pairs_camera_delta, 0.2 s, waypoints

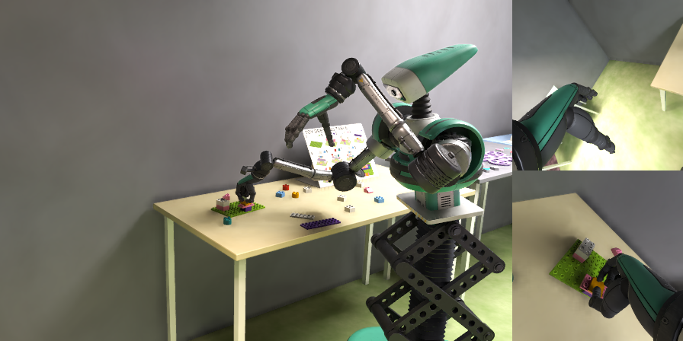R -45 133 2069, -2 97 25, -68 -19 70, 4, tips 17 32 105, 18 59 107, 7 44 73, -10 41 65, -21 39 59. L 148 -76 1377, -2 97 24, 100 -1 9, 96, tips 15 12 123, 21 -106 124, 4 -106 125, -13 -107 122, -28 -104 102. Base. Camera 1428, 2 -97 -25

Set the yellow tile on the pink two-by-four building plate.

R: position x=+0 y=+13 z=+3 grip=+1 thumb thumb_x=+0 thumb_y=+0 thumb_z=+1 index index_x=+0 index_y=+3 index_z=+1 middle middle_x=+0 middle_y=+0 middle_z=+1 ring ring_x=+0 ring_y=+0 ring_z=+1 little little_x=-1 little_y=+0 little_z=+0 | L: position x=+0 y=+0 z=+0 | base forward=+0 left=+0 turn_left=+0.0
